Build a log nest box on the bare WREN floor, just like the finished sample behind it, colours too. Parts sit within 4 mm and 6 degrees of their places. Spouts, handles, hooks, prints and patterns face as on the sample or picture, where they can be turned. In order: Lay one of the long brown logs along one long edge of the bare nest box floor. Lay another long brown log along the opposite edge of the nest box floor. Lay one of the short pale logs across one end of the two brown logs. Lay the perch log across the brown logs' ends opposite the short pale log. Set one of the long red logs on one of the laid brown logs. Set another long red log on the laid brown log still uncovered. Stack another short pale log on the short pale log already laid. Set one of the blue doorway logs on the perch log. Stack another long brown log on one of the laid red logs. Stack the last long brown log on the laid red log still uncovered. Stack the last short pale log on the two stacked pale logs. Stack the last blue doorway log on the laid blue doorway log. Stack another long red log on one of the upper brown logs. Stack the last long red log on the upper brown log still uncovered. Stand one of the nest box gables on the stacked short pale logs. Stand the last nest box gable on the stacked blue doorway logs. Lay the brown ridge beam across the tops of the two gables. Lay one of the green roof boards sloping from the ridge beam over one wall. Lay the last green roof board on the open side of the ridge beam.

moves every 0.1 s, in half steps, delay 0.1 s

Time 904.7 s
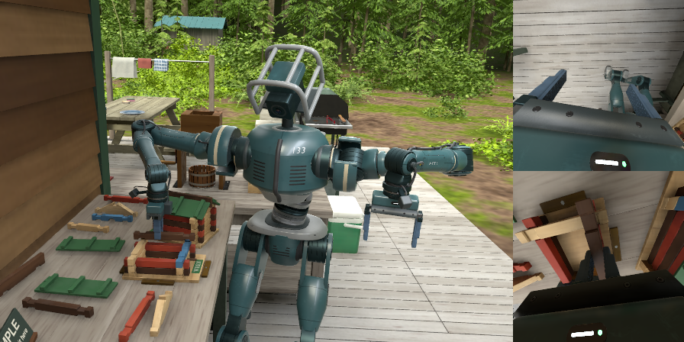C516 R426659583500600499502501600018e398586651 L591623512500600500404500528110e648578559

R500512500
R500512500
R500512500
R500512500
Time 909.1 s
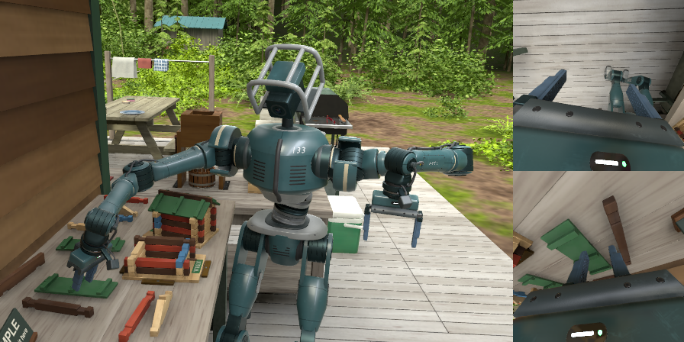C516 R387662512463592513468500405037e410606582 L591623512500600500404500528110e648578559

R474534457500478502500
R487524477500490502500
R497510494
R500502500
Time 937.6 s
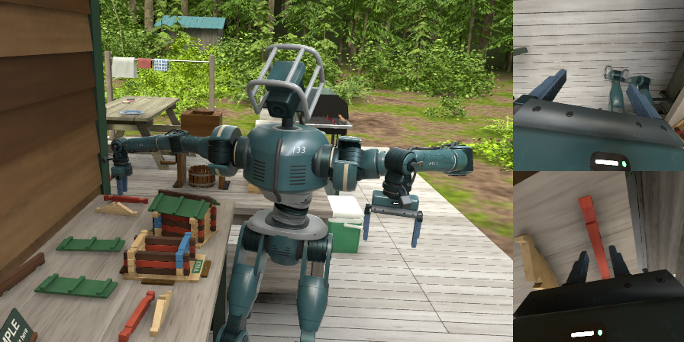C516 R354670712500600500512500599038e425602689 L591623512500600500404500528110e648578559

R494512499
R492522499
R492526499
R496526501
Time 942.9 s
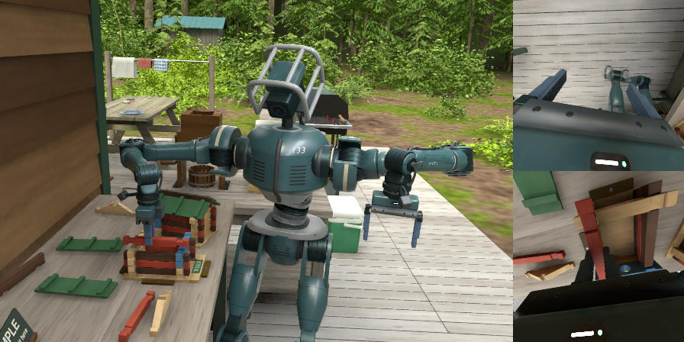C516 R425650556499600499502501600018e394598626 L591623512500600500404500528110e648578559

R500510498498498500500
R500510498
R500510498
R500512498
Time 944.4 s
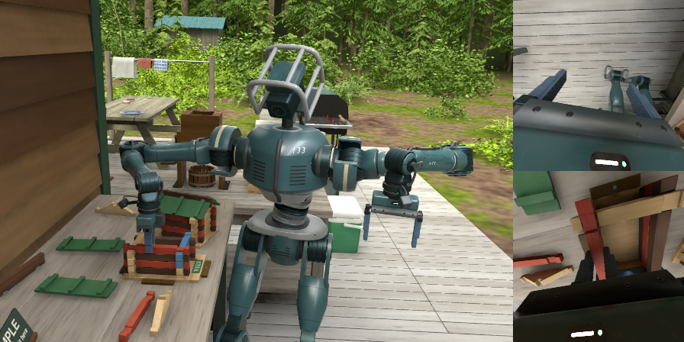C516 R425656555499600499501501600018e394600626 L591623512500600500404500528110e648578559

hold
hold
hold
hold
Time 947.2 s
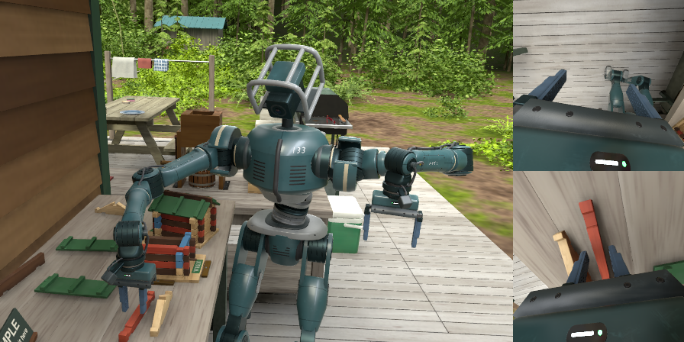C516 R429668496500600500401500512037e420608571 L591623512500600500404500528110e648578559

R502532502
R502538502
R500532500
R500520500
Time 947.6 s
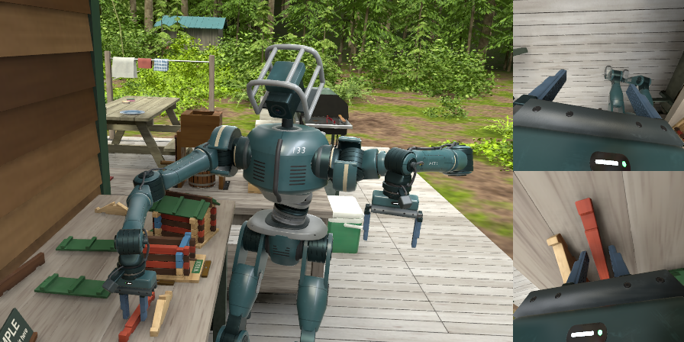C516 R429674496500600500401500512037e421611571 L591623512500600500404500528110e648578559

hold
hold
hold
R498498500500500500463
hold
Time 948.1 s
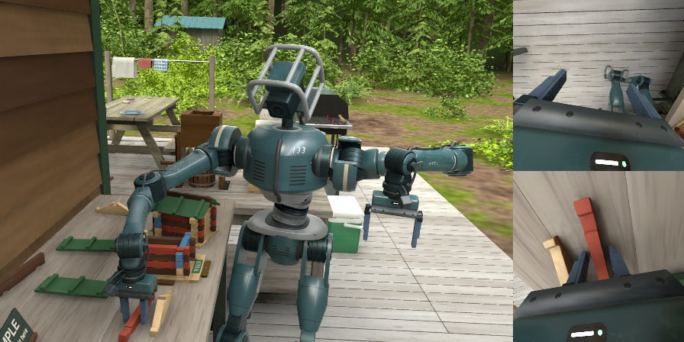C516 R429676496500600500401500512037e422612571 L591623512500600500404500528110e648578559

R500500500
hold
hold
hold
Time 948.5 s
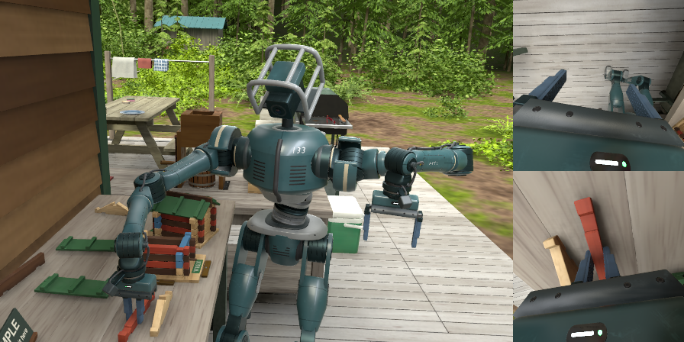C516 R429676496500600500401500512018e422612571 L591623512500600500404500528110e648578559

R500488502
R501464504
R500440518500504500500
R501424542500510500500
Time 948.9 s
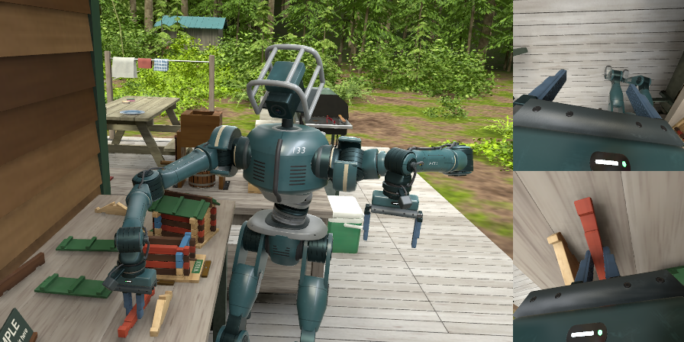C516 R429671497500600500401500513018e420610572 L591623512500600500404500528110e648578559

R498418563500520498500
R498418577502530498500
R499424583502540500500
R499430585502548500500
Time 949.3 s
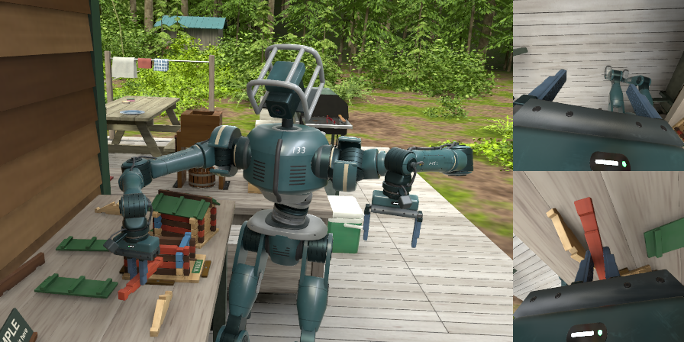C516 R428656509500600499404501527018e409604583 L591623512500600500404500528110e648578559

R497446589502552500500
R496470593502554500500
R496488595502556500500
R498496597502556500500
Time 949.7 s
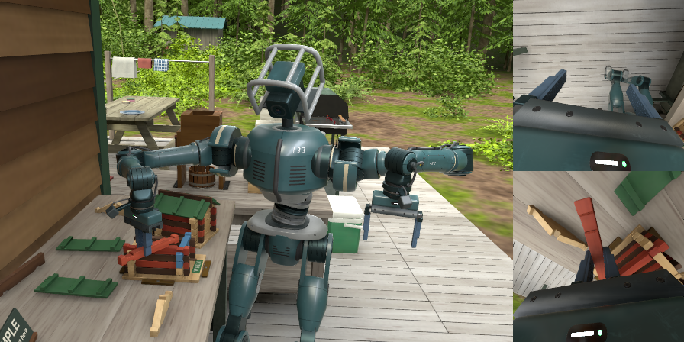C516 R427644532500600499424501565018e399600600 L591623512500600501404500528110e648578559

R497500599502556500500
R497500599502556500500
R496500597502556500500
R496502597502556500500
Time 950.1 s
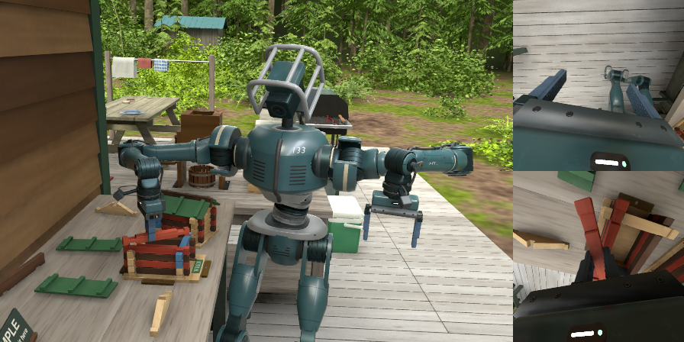C516 R427644553499600499458501591018e394598620 L591623512500600501404500528110e648578559

R497504599502554500500
R497508601502548500500
R497518589500536500500
R498530565500522500500
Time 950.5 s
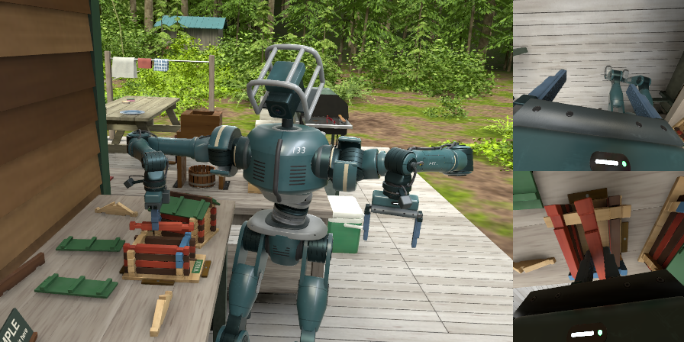C516 R426645573499600499492501600018e396594643 L591623512500600501404500528110e648578559

R499528538
R498514514502502500500
hold
hold
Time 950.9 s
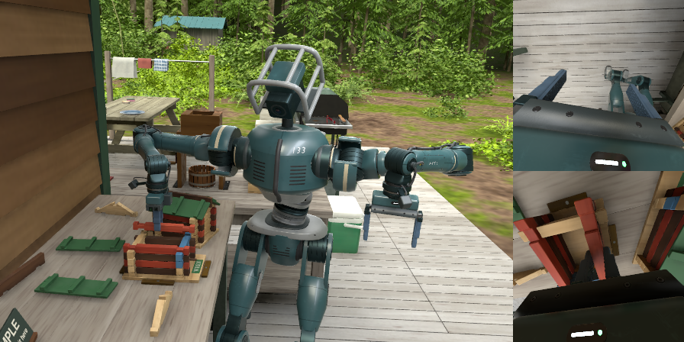C516 R426651582500600499502501600018e399591654 L591623512500600500404500528110e648578559

hold
R502510502
R502518502
R500518502
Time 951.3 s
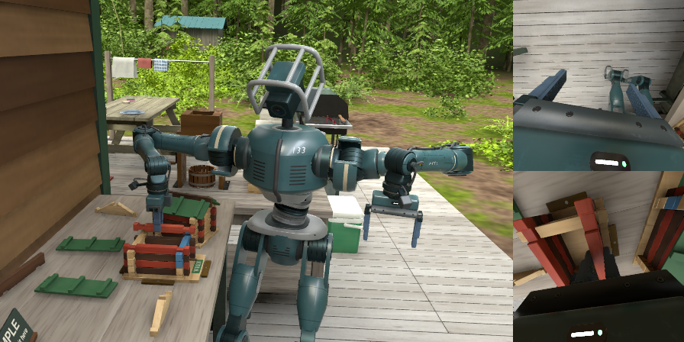C516 R426652582500600499502501600018e398591653 L591623512500600500404500528110e648578559

R500514500
R500512500498500500500
R500512500
R500512500
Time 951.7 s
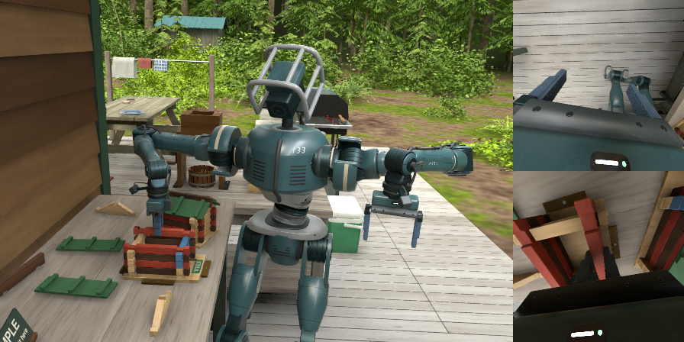C516 R426655582500600499502501600018e398591653 L591623512500600500404500528110e648578559

R500512500
hold
R500502500
hold
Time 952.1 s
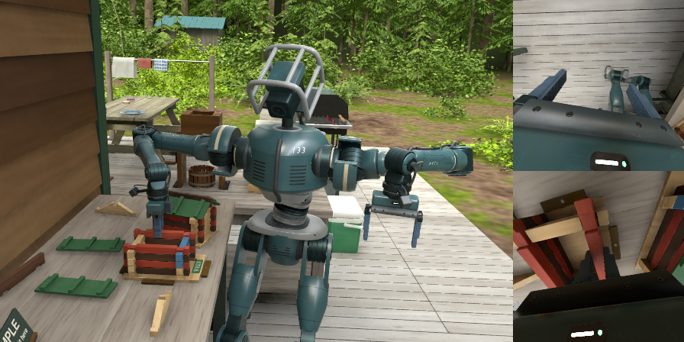C516 R426657582501600498502502600018e398591653 L591623512500600500404500528110e648578559

hold
R500502500500500502519
hold
hold
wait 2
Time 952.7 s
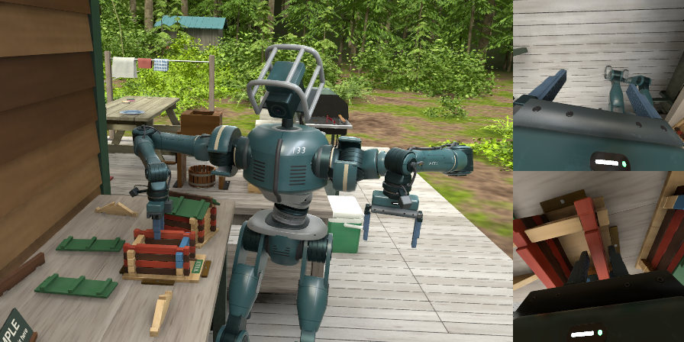C516 R426657582500600499502501600037e398592653 L591623512500600500404500528110e648578559

hold
R498486500
R498460500500500498500
R489448506e505502520
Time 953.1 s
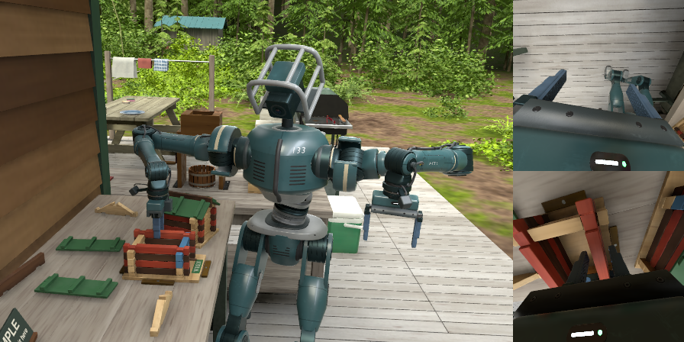C516 R426655582500600499502501600037e398591653 L591623512500600500404500528110e648578559

R471454512
R447468523500502500500
R422484534500504500500
R405496545500504500500
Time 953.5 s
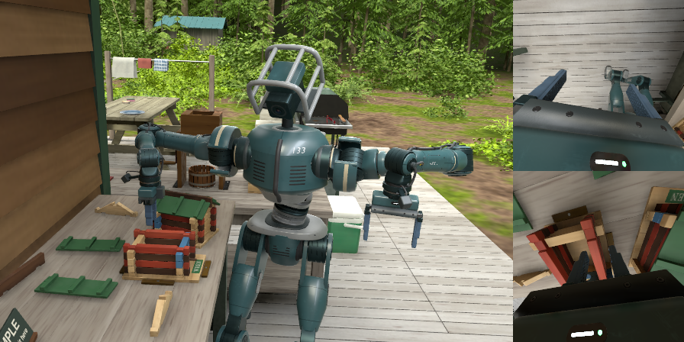C516 R417646586500600498503502600037e401591660 L591623512500600500404500528110e648578559

R400502553500506500500
R401508561500506502500e532494548
R404510567502506502500
R409512574502508502500
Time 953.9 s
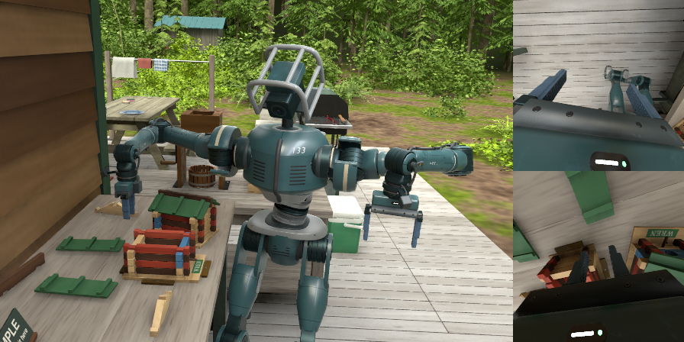C516 R395647598501600499507501600037e408588672 L591623512500600500404500528110e648578559

R416514580500508502500
R420514585500508502500
R427514590500508502500e526498527
R434514595502506502500e526502527
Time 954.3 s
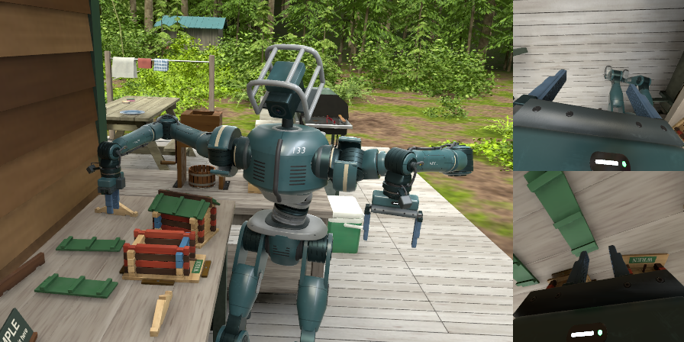C516 R376650616500600499513501599037e415585680 L591623512500600500404500528110e648578559

R442514598502506502500e525500525
R449514603500506502500e525498523
R457512606500504500500e527504525
R464512610
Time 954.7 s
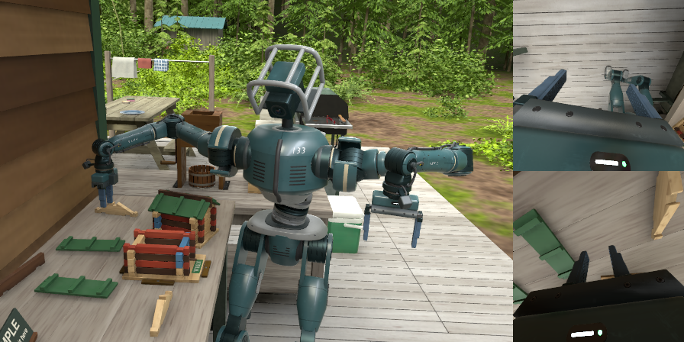C516 R364654638500600500517500598037e421585686 L591623512500600500404500528110e648578559

R470514613
R478514614
R486512609500500502500e525508519
R490518592e520516516
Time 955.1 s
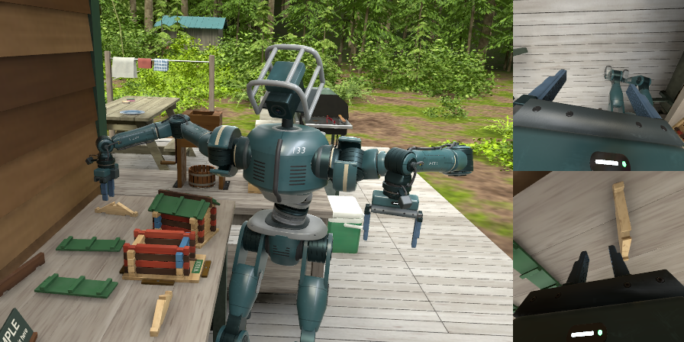C516 R358657663501600500518500598037e426586690 L591623512500600500404500528110e648578559

R495530567
R497528539
R498514516
hold
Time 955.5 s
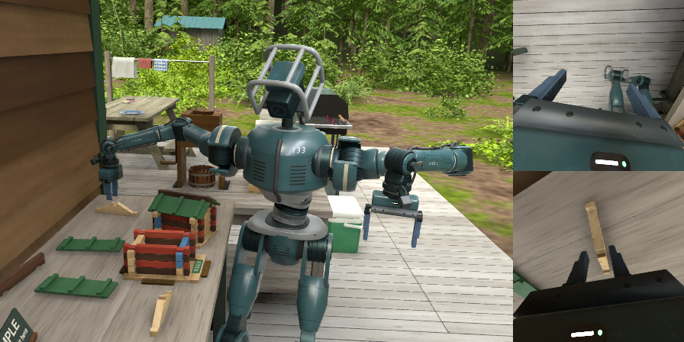C516 R356662676500600499518501598037e429589692 L591623512500600500404500528110e648578559

hold
hold
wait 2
R502500498
hold
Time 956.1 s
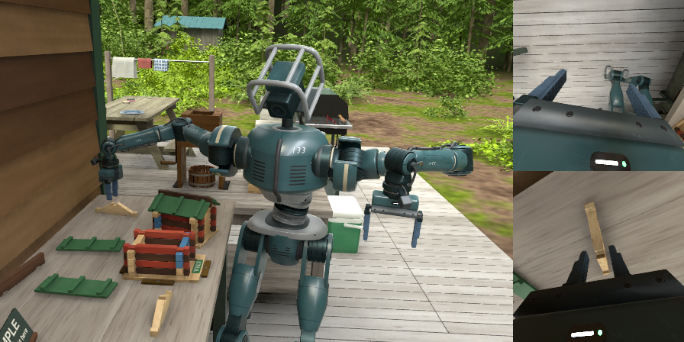C516 R356662676500600500518500598037e428590692 L591623512500600500404500528110e648578559

hold
hold
R498516500
R498534500
R500540500
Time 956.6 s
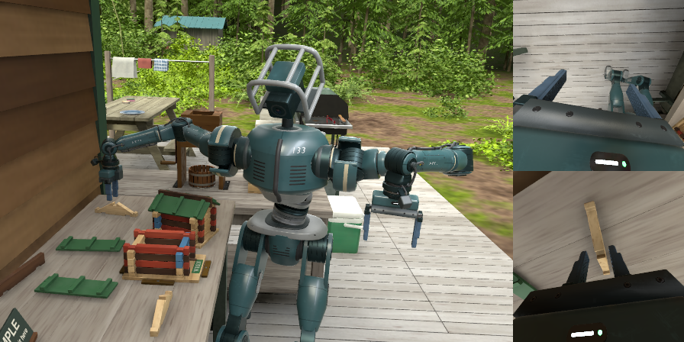C516 R356664676500600500518500598037e428590692 L591623512500600500404500528110e648578559

R500540500
R500536500
R500532500
R500518502
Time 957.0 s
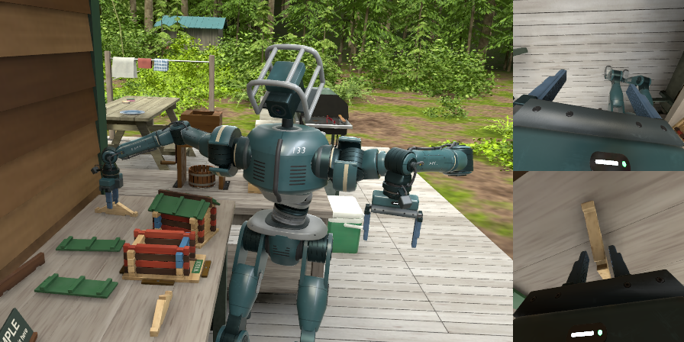C516 R356672675500600500518500598037e427593691 L591623512500600500404500528110e648578559

R500506500
hold
hold
R500500500500500500463
hold
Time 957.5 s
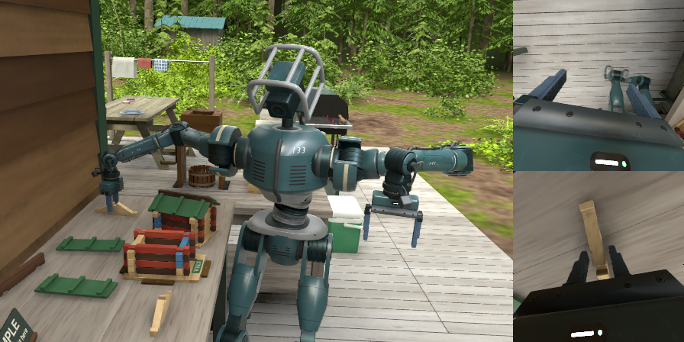C516 R356675675500600500518500598037e426594691 L591623512500600500404500528110e648578559

hold
hold
hold
hold
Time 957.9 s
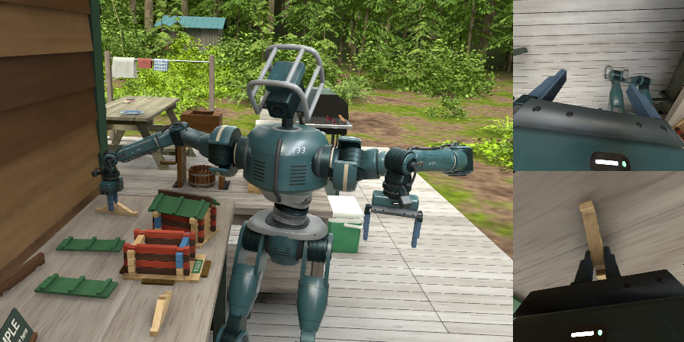C516 R356675675500600500518500598019e426594691 L591623512500600500404500528110e648578559

R500494500
R501474494e504494503
R504452481500498500500e507486505
R508450453500492500500e502480502
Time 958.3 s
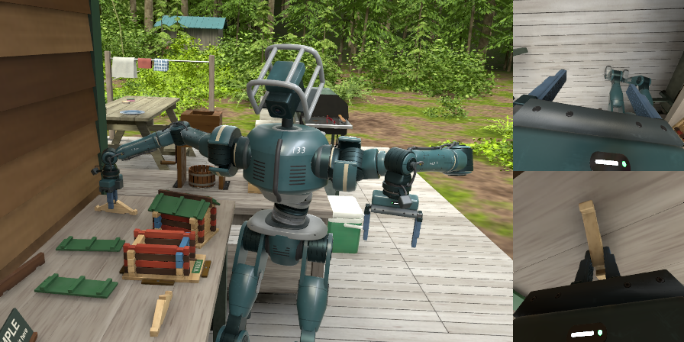C516 R356671674500600500518500598019e427593691 L591623512500600500404500528110e648578559

R513458426500486500500e496480497
R519466401500472500500e489482491
R526470386500458500500e482486486
R531470381500448498500e478492483
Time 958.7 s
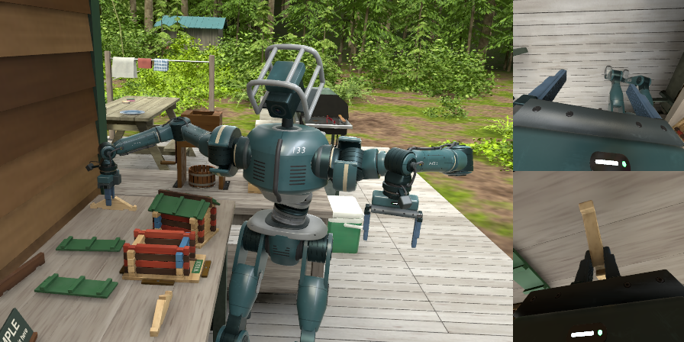C516 R359663660499600500505500600019e427589691 L591623512500600500404500528110e648578559

R535470381500444498500e475492479
R539472384498444498500e475496479
R544472385498444498500e468502472
R548470387500442500500e466500468
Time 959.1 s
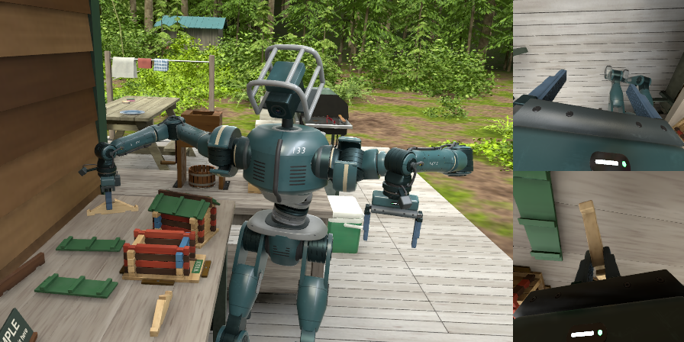C516 R369655631500600500459500591019e421587686 L591623512500600500404500528110e648578559

R552472388500442500500e461508461
R554472390500442498500
R559472392498442498500
R563472395498444498500
